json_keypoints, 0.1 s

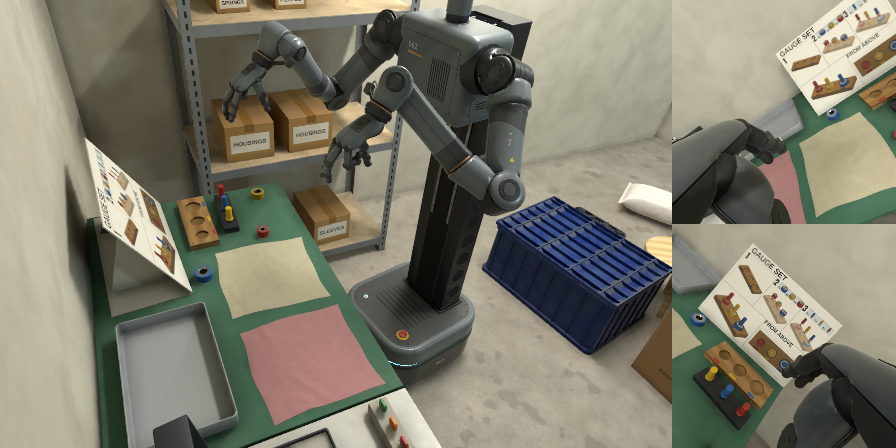R 545 -274 294, 0 0 -100, 100 0 0, 96, tips 17 -13 122, 29 106 124, 6 107 125, -13 40 67. L 489 148 315, 0 0 -100, -100 0 0, 96, tips 17 13 122, 29 -106 123, 6 -107 125, -13 -40 67. Base. Camera 1081 937 915, -46 -64 -62, -83 55 5
{"right": {"points": [545.2, -273.7, 414.4, 487.1, -273.7, 294.5, 603.1, -273.7, 294.4], "thumb": [16.8, -13.0, 121.8], "index": [29.1, 105.9, 123.5], "middle": [5.6, 107.0, 124.6], "ring": [-13.1, 40.2, 66.8]}, "left": {"points": [489.0, 148.3, 434.5, 431.0, 148.3, 314.6, 547.0, 148.3, 314.5], "thumb": [16.9, 13.0, 121.8], "index": [29.1, -106.0, 123.5], "middle": [5.6, -106.9, 124.6], "ring": [-13.1, -40.3, 66.9]}, "base": [0.0, 0.0, 0.000]}

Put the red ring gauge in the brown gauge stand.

{"right": {"points": [544.7, -273.7, 415.1, 486.7, -273.8, 295.1, 602.7, -273.7, 295.1], "thumb": [16.8, -12.7, 121.9], "ring": [-12.9, 39.8, 66.9]}, "left": {"points": [489.0, 148.3, 435.5, 431.0, 148.3, 315.4, 547.0, 148.2, 315.5], "thumb": [16.9, 12.7, 122.0], "ring": [-12.9, -40.3, 66.7]}, "base": [2.8, 0.0, 0.006]}
